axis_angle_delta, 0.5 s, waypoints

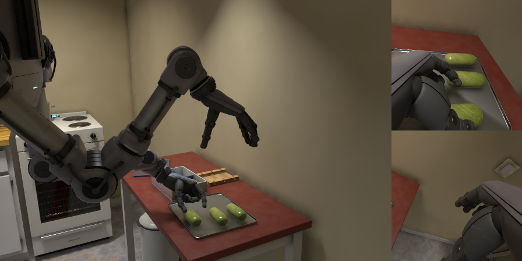R 549 -84 337, 0 -1 -100, 100 1 0, 96, tips 15 -12 123, 26 105 124, 5 106 125, -16 106 122, -40 102 103. L 499 149 55, 20 -69 -70, -93 -36 9, 37, tips 15 -11 125, 24 -82 126, 5 -43 74, -11 -40 66, -27 -38 59. Base. Camera 336 -833 553, 17 96 -23, 98 -18 -2

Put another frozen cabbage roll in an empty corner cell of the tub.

left position: -1.6 3.1 0.1; rotation: 0.36 0.14 -0.92 1.3; gripper: 3.7; thumb: 0.0 0.1 0.0; index: 0.0 0.0 0.0; middle: 0.0 0.0 0.0; ring: 0.0 0.0 -0.1; little: 0.0 0.0 0.0
